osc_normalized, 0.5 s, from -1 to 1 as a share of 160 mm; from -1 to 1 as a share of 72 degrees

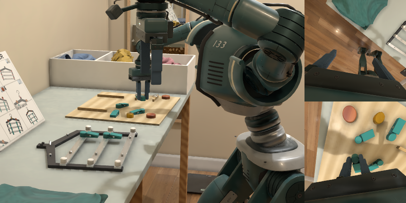R 212 -596 63, 0 0 -100, 98 20 0, 23. L 371 330 346, 0 0 -100, 0 -100 0, 110. Base. Camera 585 1377 556, -20 -95 -25, -98 20 2

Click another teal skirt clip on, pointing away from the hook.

[0.091, 0.318, 0.001, 0.000, 0.002, -0.278, 0.76, 0.000, 0.000, 0.000, 0.000, 0.000, 0.000, -1.00, 0.000, 0.000, 0.000]
